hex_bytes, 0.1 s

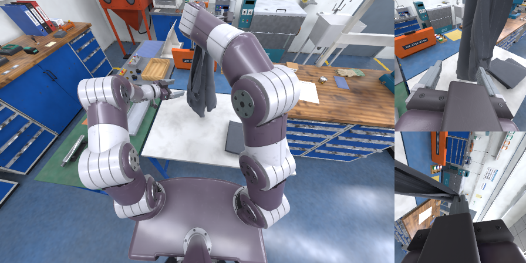R 32 201 632, 18 32 93, -33 -87 36, 3. L -111 472 597, 70 33 63, 60 20 -77, 85. Base. Camera 1693, 0 84 55, 100 0 0

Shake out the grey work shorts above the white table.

800800800800800800FD0800800800800800800199800800800
